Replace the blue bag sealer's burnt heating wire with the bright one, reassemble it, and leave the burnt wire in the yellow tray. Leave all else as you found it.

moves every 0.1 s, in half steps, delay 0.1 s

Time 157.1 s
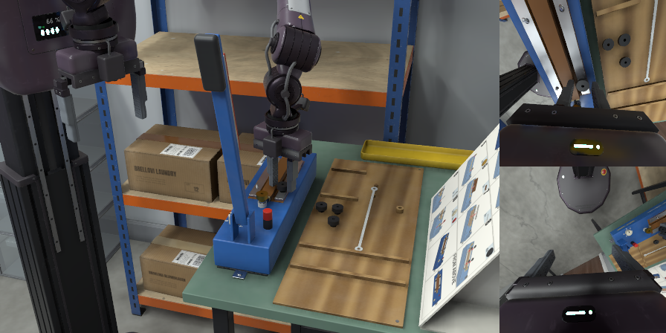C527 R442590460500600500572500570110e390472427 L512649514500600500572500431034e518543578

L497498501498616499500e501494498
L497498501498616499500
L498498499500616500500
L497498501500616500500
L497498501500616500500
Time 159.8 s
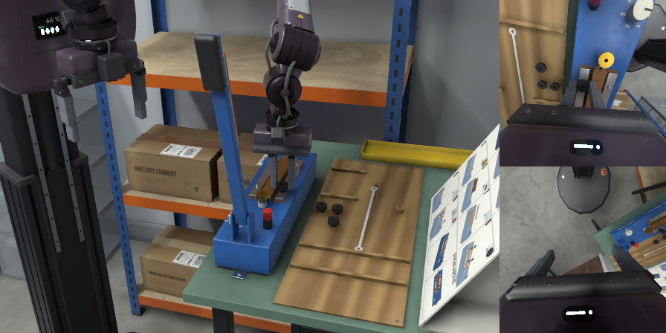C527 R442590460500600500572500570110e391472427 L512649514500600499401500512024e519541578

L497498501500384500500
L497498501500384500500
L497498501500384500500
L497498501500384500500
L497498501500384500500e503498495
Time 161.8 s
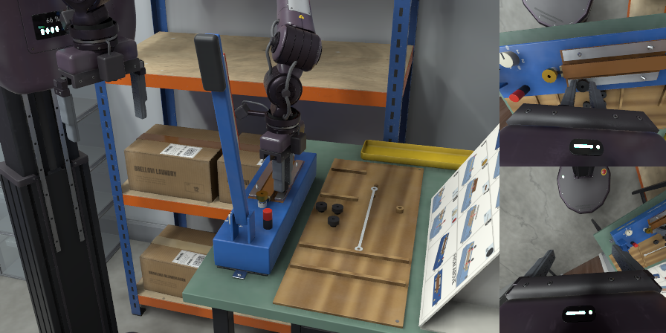C527 R442590461500600500572500570110e391472427 L512649514499600500541500591024e518544579

L497498501500544500500e504494493
L497498501500582500500
L498498499498606499500
L496498500500616500500
L496498500501616498500
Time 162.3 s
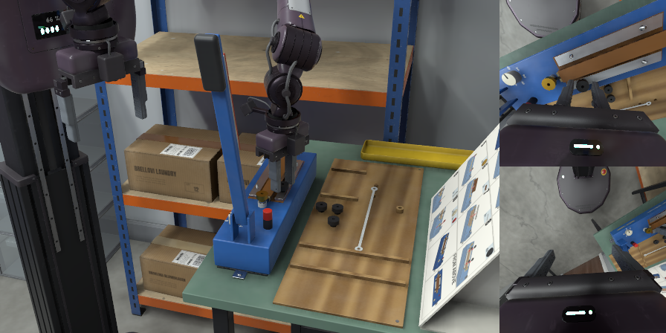C527 R442590460500600500572500570110e391472427 L512649514499600500577501564034e518543579

L498500499500616500500
L498498499500616500500
L497498501500616500500
L496498502500616500500e504494498
L497498501498616499500
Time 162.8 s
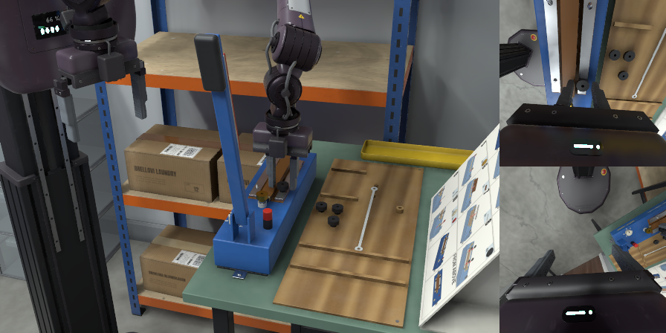C527 R442590460500600500572500570110e391472427 L512649514500600500591501459034e518543578

L498498499498616499500
L497498501500616500500
L498498499500616500500
L498498499501616498500e506496494
L497500501501616498500
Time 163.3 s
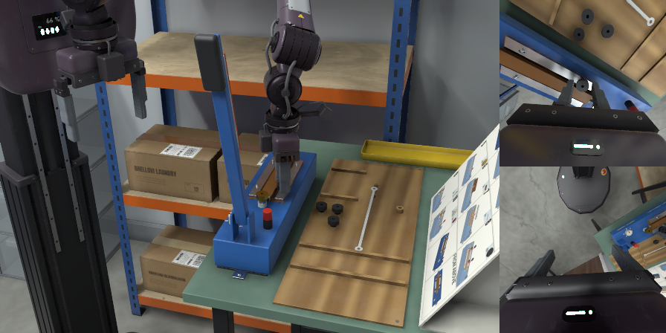C527 R442590460500600500572500570110e391472427 L512649514500600500502500400034e518543578

L497498501500616500500
L497498501500616500500
L497498501500616500500
L497498501500616500500e502496497
L497498501499616502500
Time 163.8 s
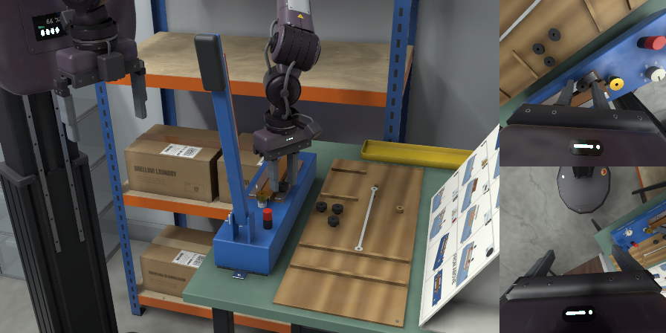C527 R442590460500600500572500570110e390472427 L512649514500600500411500454034e519542578

L498498499499616502500
L497500501500616500500
L497498501498616499479e501494494
L497498501498616499500
L498498499500608500500
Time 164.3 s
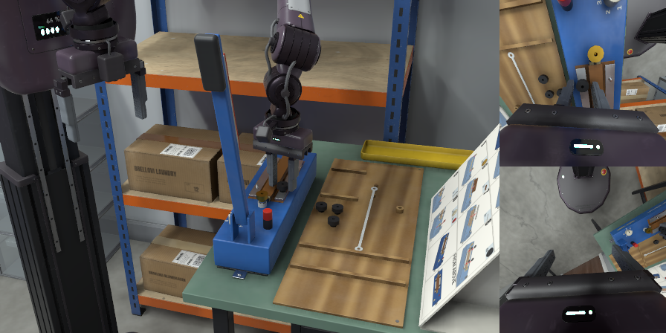C527 R442590460500600500572500570110e391472427 L512649514500600500420500560034e519541578

L497500501500566500500
L498498499500522500500
hold
hold
hold
hold
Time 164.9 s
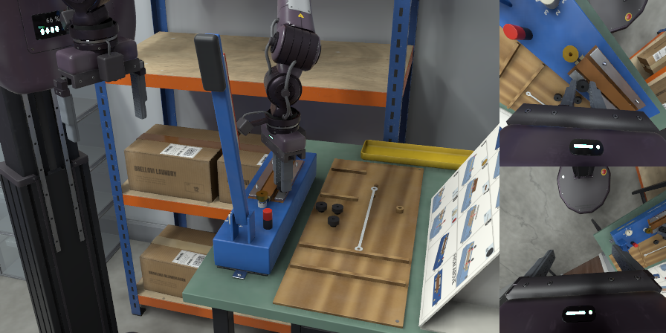C527 R442590460500600500572500570110e391472427 L512649514499600500461500592024e519541577

L497498501501450498500
L497498501501400498500
L497498501500386500500
L497498501500386500500
L497498501500384500500
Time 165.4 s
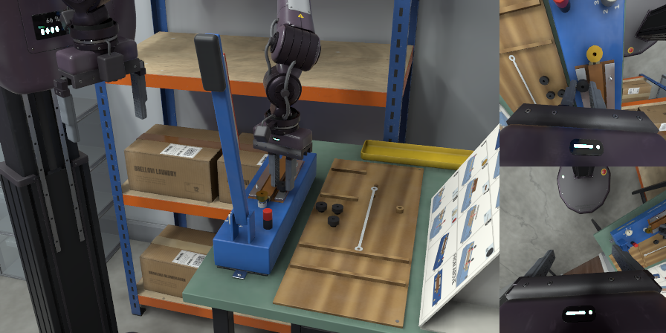C527 R442590460500600500572500570110e391472427 L512649514500600500410500544024e519541578

L497498501500384500500e503498499
L497498501500384500500
L497498501500384500500
L497498501500384500500
L497498501500384500500
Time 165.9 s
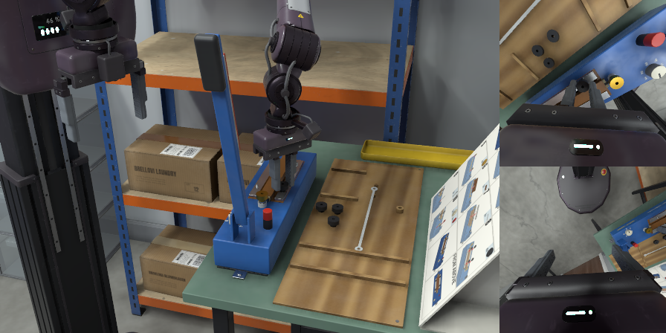C527 R442590460500600500572500570110e391472427 L512649514500600500421500439024e518542578

L497498501500384500500e503498495
L497498501500384500500
L497498501500384500500
L497498501500384500500
L496498500500382500500
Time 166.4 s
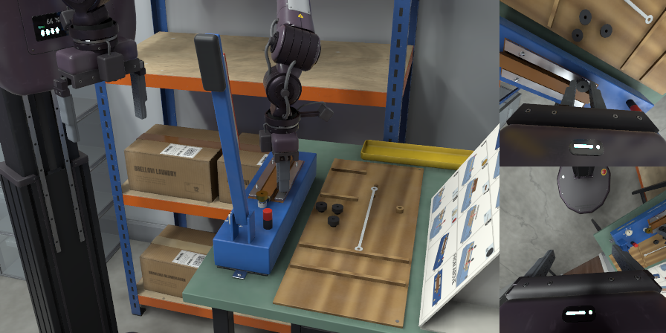C527 R442590460500600500572500570110e390472427 L512649514500600500521500402024e518542578

L496498500500384500500
L496498500500384500500
L496498500500384500500e502500497
L496498500500384500500
L497498501500384500500
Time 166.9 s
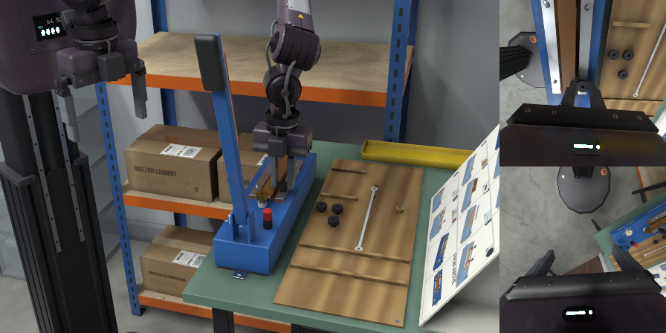C527 R442590460500600500572500570110e390472427 L512649514500600500597500477024e518543578

L498498499500384500500
L498498499500384500500
L498498499500384500500e501500498
L498498499500388500510
L498498499500406500509
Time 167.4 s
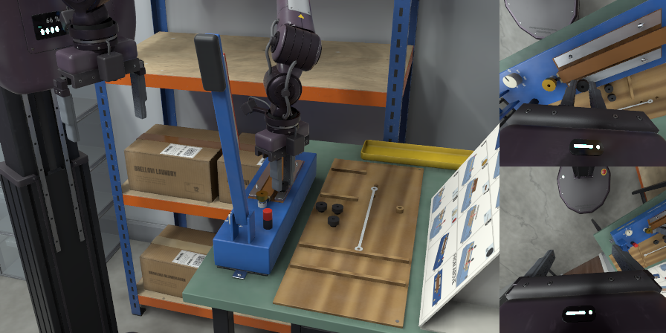C527 R442590461500600500572500570110e391472427 L512649514500600500563500577024e518543579

L498498499500434500500
L497498501500490500500
L497498501500544500500
L497498501500582500500
L497498501500606500500e505494491
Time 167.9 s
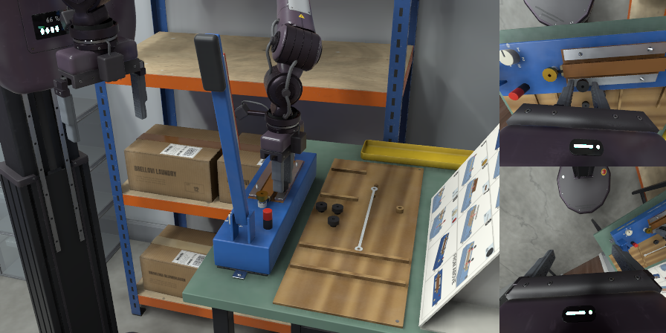C527 R442590460500600500572500570110e391472427 L512648514499600500553500585033e518544579

L497498501500614500500
L498498499498616499500
L497500501500616500500
L497498501500616500500
L497498501500616500500
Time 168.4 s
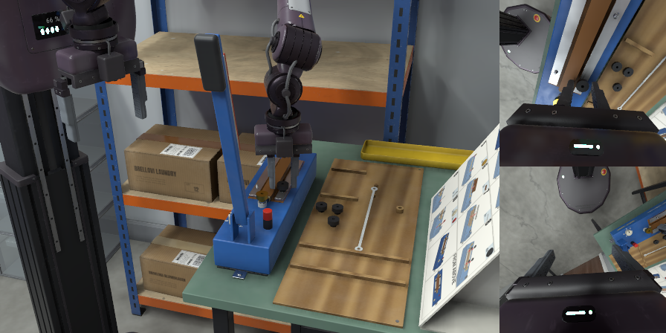C527 R442590460500600500572500570110e391472427 L512648514499600500600501492033e518543578

L497498501498616499500
L498498499498616499500e503494495
L497498501501616498500
L497498501501616498500
L496500500500616500500
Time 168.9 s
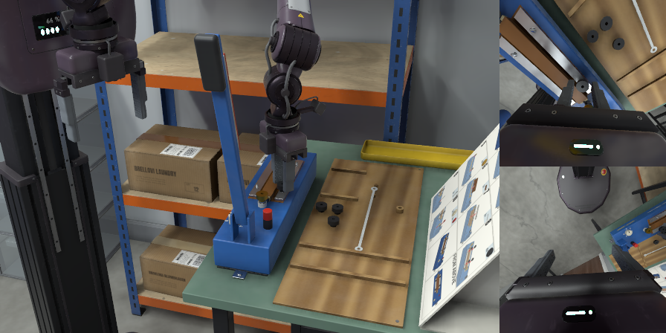C527 R442590460500600500572500570110e391472427 L512648514500600500535500406033e518542578

L498498499500616500500
L497498501500616500500
L497498501500616500500
L497498501500616500500e503494495
L497498501500616500500
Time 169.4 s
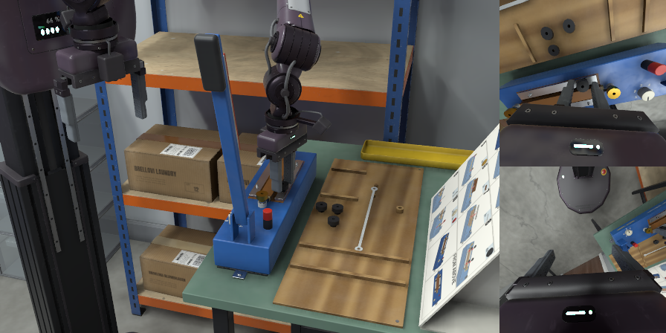C527 R442590460500600500572500570110e391472427 L512648514500600500431500428033e518542578

L498498499500616500500
L497500501500616500500
L497498501500616500500
L497498501500616500500
L498498499499616502480e504494498
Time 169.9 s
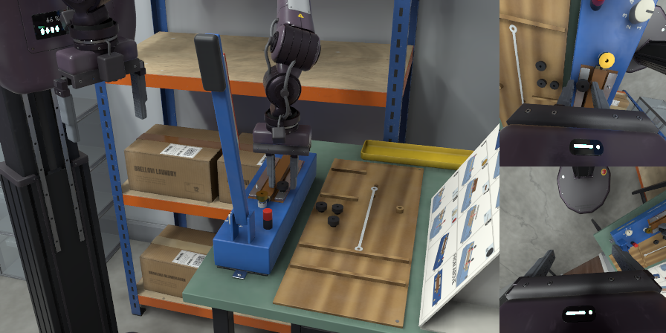C527 R442590460500600500572500570110e391472427 L512648514500600500405500531033e519542578

L498498499499616502500
L498498499498608499500
L497498501500566500500
L497498501500522500500
hold
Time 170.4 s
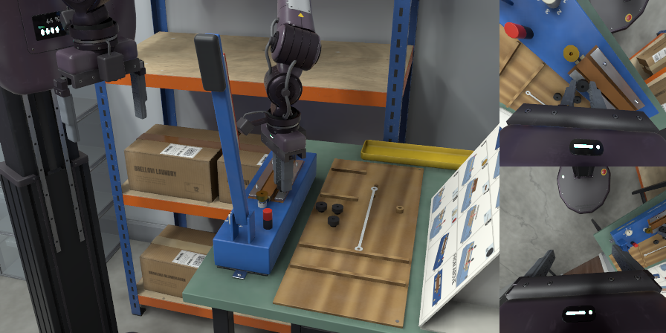C527 R442590460500600500572500570110e391472427 L512649514499600500461500592024e519541578

hold
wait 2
L497498501501450498500
L497498501501400498500
L497498501500388500500
L497498501500388500500e502498497
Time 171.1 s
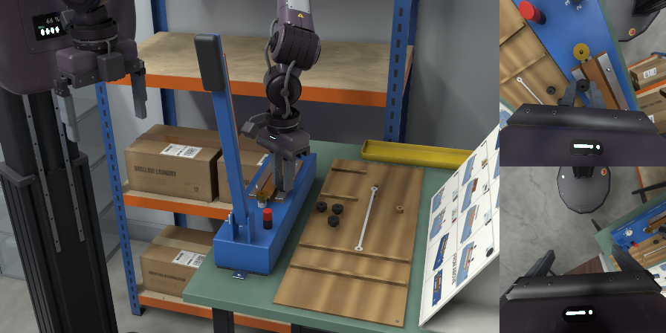C527 R442590460500600500572500570110e391472427 L512648514500600500430500571024e519541578

L497498501500388500500
L497498501500388500500
L497498501500388500500
L497498501500388500500
L497498501500388500500
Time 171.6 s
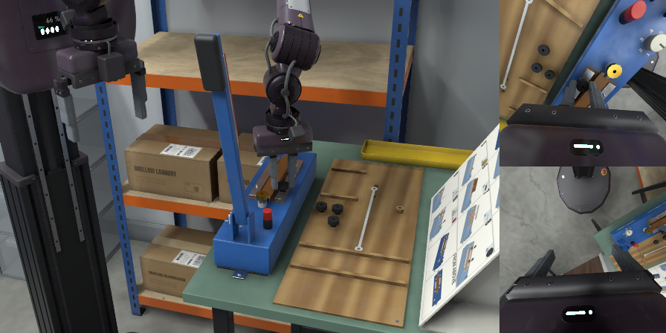C527 R442590460500600500572500570110e391472427 L512648514500600500404500471024e518542578

L497498501500388500500
L497498501500388500500e504496493
L497498501500388500500
L497498501500388500500
L497498501500388500500
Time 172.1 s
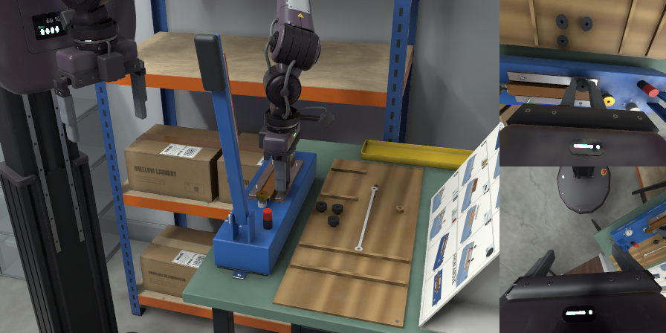C527 R442590460500600500572500570110e391472427 L512648514500600500480500402024e518542578

L497498501500388500500
L497498501500388500500
L497498501500388500500
L497498501500388500500
L498498499500388500500
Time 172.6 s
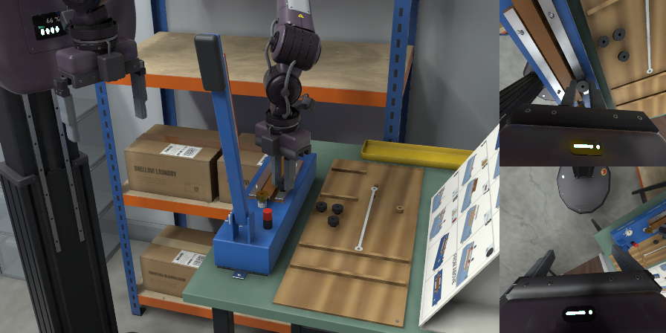C527 R442590460500600500572500570110e391472427 L512648514500600500577500437024e518543579

L497498498500388500500e503500495
L496498500500388500500
L498498499500388500500
L497498501500388500500
L497496501500388500500
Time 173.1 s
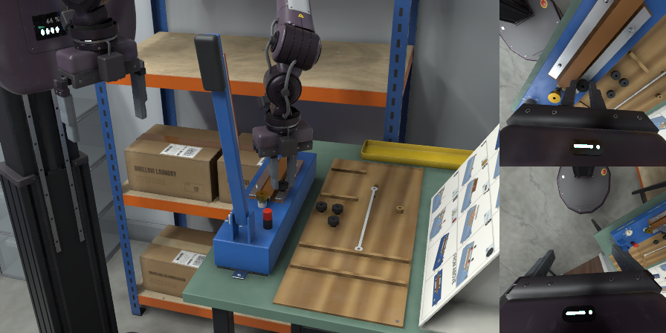C527 R442590460500600500572500570110e391472427 L512648514500600500592500539024e518543579

L497496501500386500500
L498494499500392500500e502496497
L498496499500434500500
L497498498500478500500
L496498500
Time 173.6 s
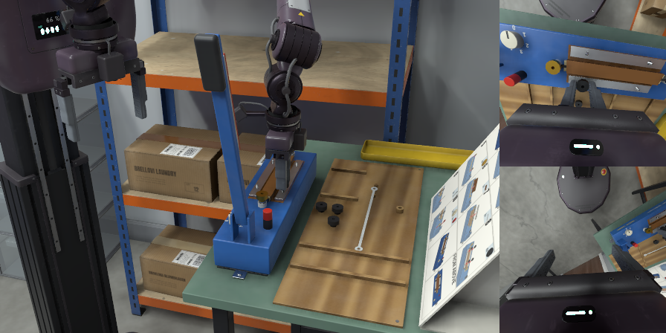C527 R442590460500600500572500570110e391472427 L512648514500600500523500597024e518543579

hold
L497496501500504500500
L497482501500520500500
L500470500500540500500
L506466497498570499500
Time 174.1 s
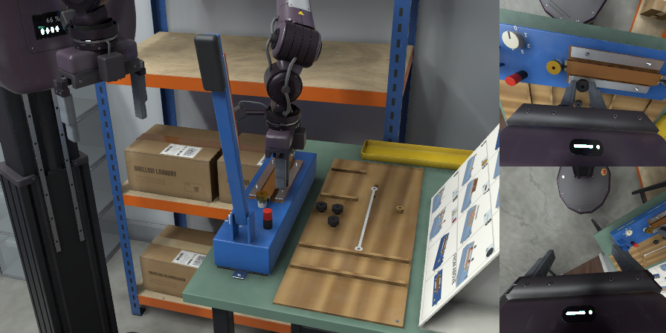C527 R442590460500600500572500570110e391472427 L512646514499600500528500596024e517542580

L516470496501596498500
L530482492501606498500
L542494487500610500500
L546500485500610500500
L545502487501610498500e514496480
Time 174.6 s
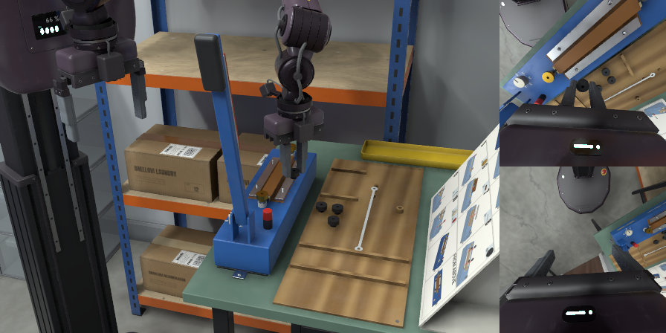C527 R442590460500600500572500570110e391472427 L519640512500600500592500540024e518541580

L537508489501612498500
L526516492500612500500
L515528495500610500500
L508538498498610499500
L500544500498610499500e508506482
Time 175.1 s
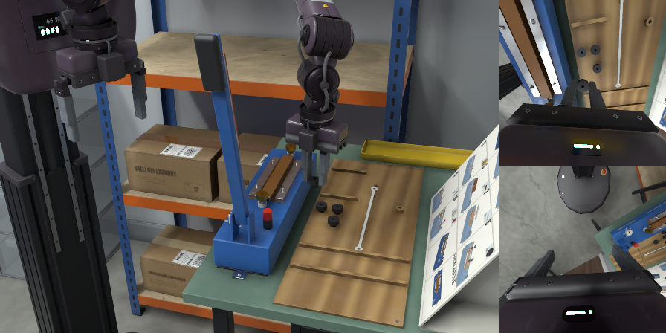C527 R442590460500600500572500570110e391472427 L528645509500600501579501438024e520542574

L497546501498610499500
L498546499498608499500
L497546501500600500500
L498536499500570500500
L497530501501538498500
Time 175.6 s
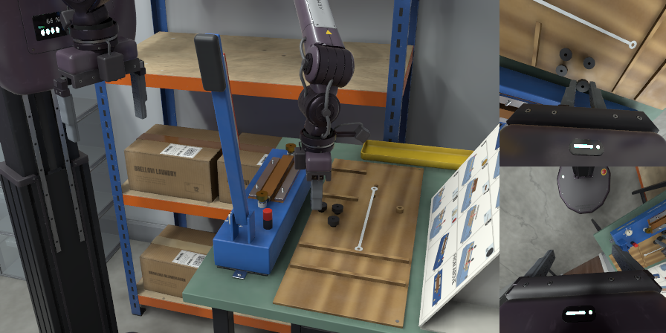C527 R442590460500600500572500570110e391472427 L529658509500600500488500401024e522545569

L497528501499518497500
L497526501
L497516501
L497504501500500500510
L497500501
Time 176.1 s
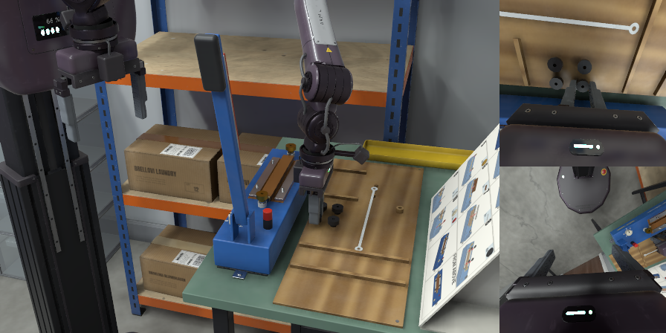C527 R442590460500600500572500570110e391472427 L529666509500600500470500405024e523548566

hold
hold
hold
hold
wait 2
L497472501500490500500
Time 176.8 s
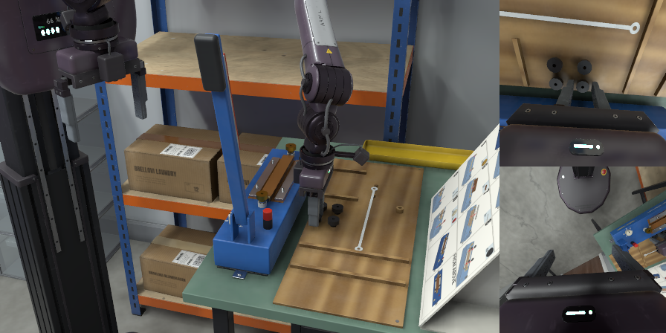C527 R442590460500600500572500570110e391472427 L529666509500600500470500405034e523548566

L497444501500476500500
L497414501500448500500e492470530
L492398507500418500500e486468540
L470410529500402500500e474474557
L447438555500394500500
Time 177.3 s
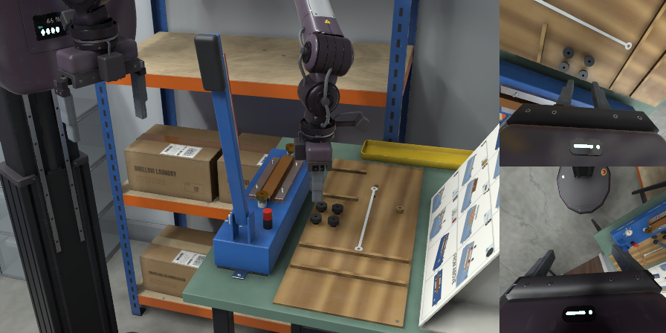C527 R442590460500600500572500570110e391472427 L528649510500600500509500400034e521542574

L430468577500396500500
L423494585502402501500
L437524565502410501500
L461546540500422500500
L481548517500452500500
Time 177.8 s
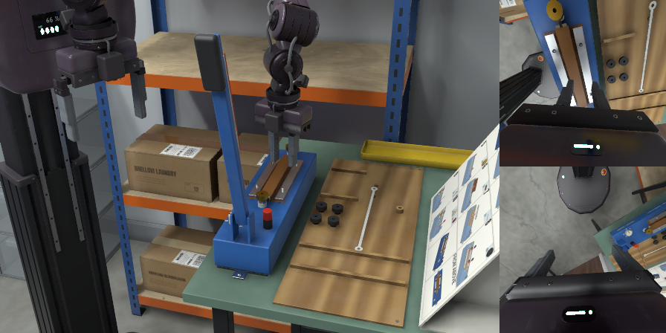C527 R441590461500600500572500570110e391472427 L512643528500600500586500450034e508537593

L494534503500484500479
L497518501
L497504501500500500500
hold
hold
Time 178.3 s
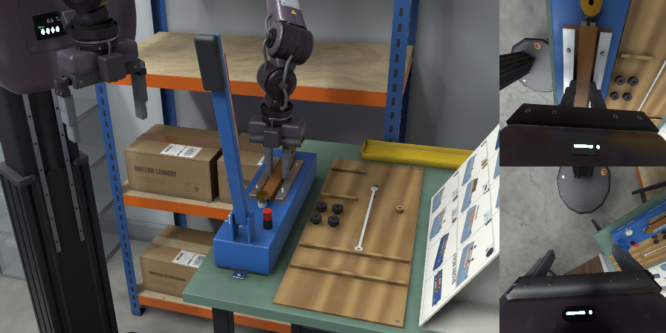C527 R442590460500600500572500570110e391472427 L510651530500600500595500470024e509538592

hold
hold
hold
L497488501
L497476501
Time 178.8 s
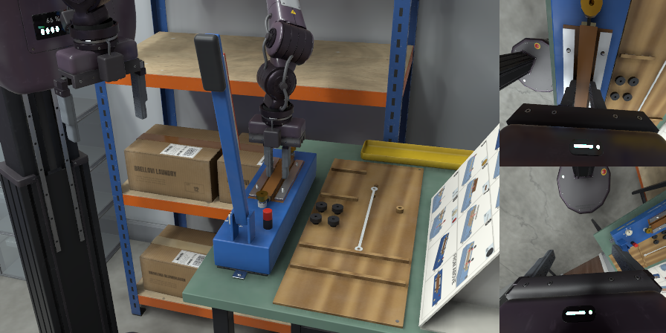C527 R442590460500600500572500570110e391472427 L510651531500600500595500470024e509538591

L497468501
L501468503
L526466515
L555466529e470494529
L579480543e472498525
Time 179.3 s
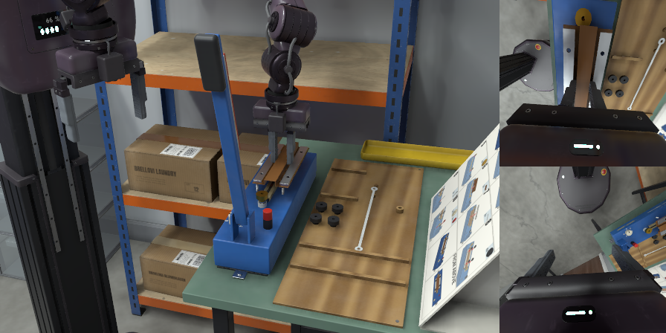C527 R442590460500600500572500570110e391472427 L514642533500600500595500469024e505536595

L594494553
L602498555
L602502555
L590520548
L572542539
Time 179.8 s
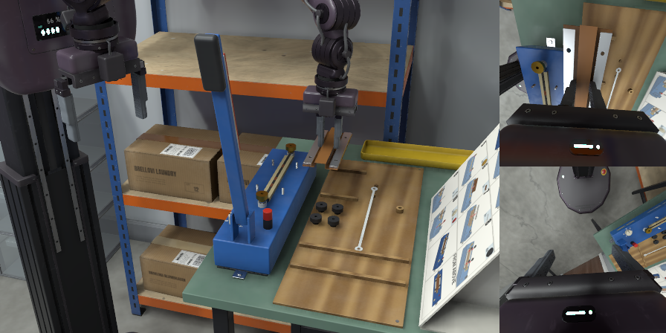C527 R442590461500600500572500570110e390472427 L541642547500600500595500470024e502536598

L541566521
L512580507
L499566502
L496544500
L494528499
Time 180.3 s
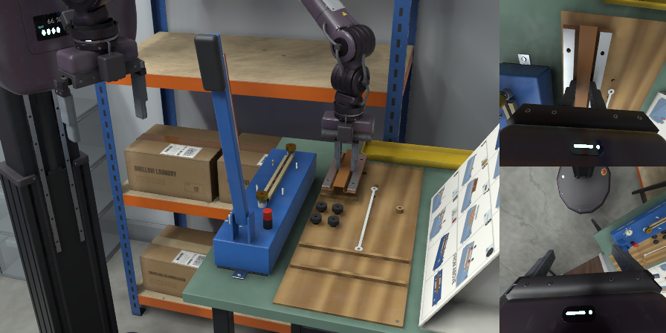C527 R442590460500600500572500570110e390472427 L550660552500600500595500469024e510539590

L495518501
L497508501
L497502498500500500510
L497500498
L497498501
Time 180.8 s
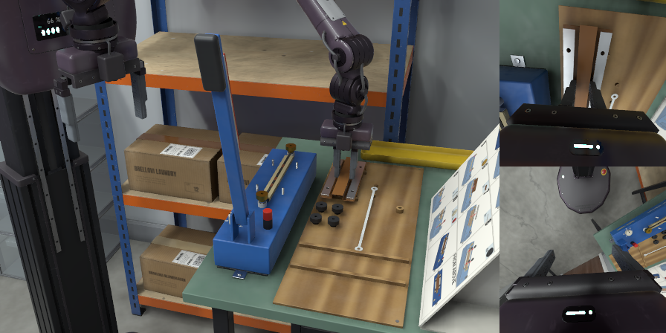C527 R442590461500600500572500570110e390472427 L549664551500600500595500470024e512541588

hold
hold
hold
hold
hold
L498478499500510500500
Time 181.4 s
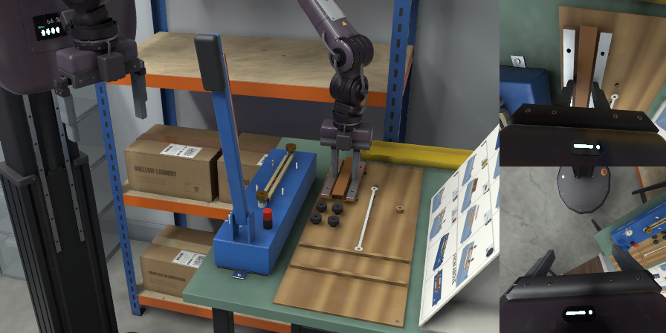C527 R442590460500600500572500570110e390472427 L549664552500600500595500470034e512541588

L498458499500526500500
L497446501500558500500
L495442501500590500500
L497438501500604500500
L496438500500606500500
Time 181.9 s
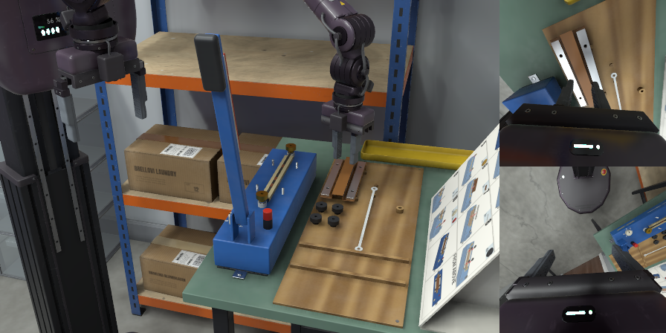C527 R442590461500600500572500570110e390472427 L549652552500600500566500425034e507538593

Re504498500 L487448502500606500500e479496520
L476460505500606500500e476498521
L462474506500606500500e474494522
L447488511500606500500e471490522
L442494512500606500500e468486523
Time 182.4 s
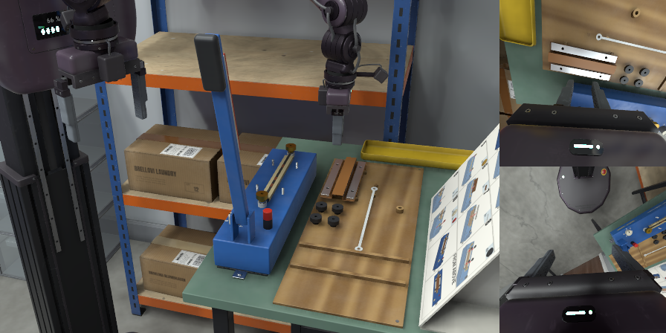C527 R442590460500600500572500570110e391472427 L543641553500600500470500405034e500535600

L437498512500606500500e470486520
L437498512500606500500e467486520
L437498512500606500500e469484517
L437500512500606500500e470480515
L440502511500606500500e475480511
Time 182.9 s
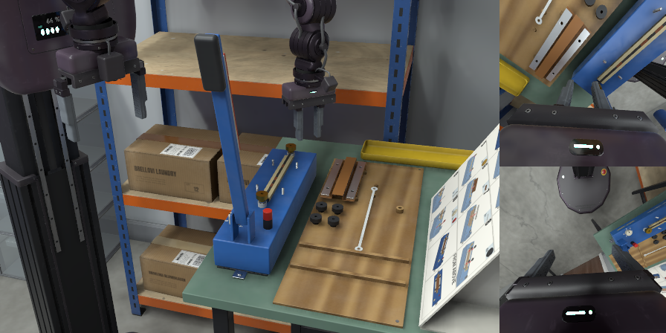C527 R442590460500600500572500570110e390472427 L526640556500600500403500476034e490531606

L456514509500600500500e492484502
L473526507500590500500e508496493
L487530502500560500500
L496526500500530500479
L497514501
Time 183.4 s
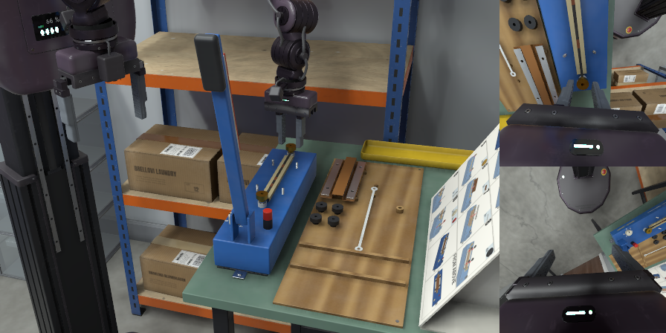C527 R442590460500600500572500570110e391472427 L518646558500600500414500551034e489528607

L497504501500502500500
hold
hold
hold
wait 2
L496498500500450500500
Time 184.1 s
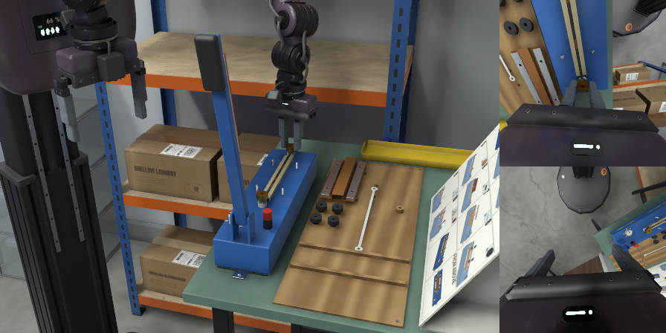C527 R442590460500600500572500570110e390472427 L518648558500600500415500553023e490528606

L496498500500400500500e495508504
L497498498500384500500
L497498498500384500500
L497498498500384500500e495512504
L498498499500384500500
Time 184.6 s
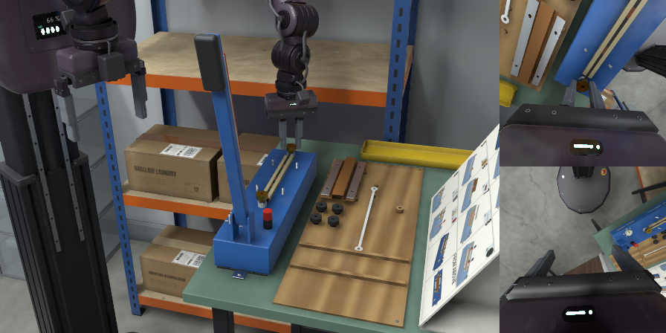C527 R442590461500600500572500570110e391472427 L518648558500600500404500474023e489529606

L498498499498384499500e490512506
L498498499498384499500
L498498499500384500500
L498498499500384500500e495514504
L497498501501384498500
